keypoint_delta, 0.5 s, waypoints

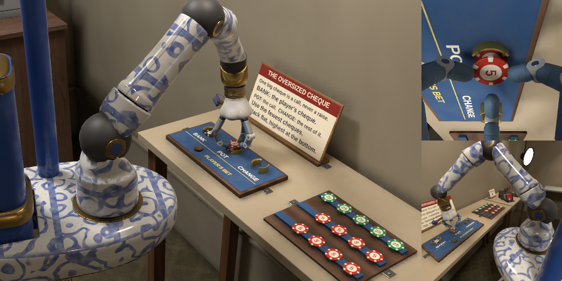R 125 882 1493, 11 98 -16, 99 -10 11, 37, tips 0 -30 133, 23 14 133, -20 12 131. Base. Camera 912, 3 50 86, 100 -5 0

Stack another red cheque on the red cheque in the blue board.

R500515499515499502486502498t500502499i498496499m500500500 B500500500
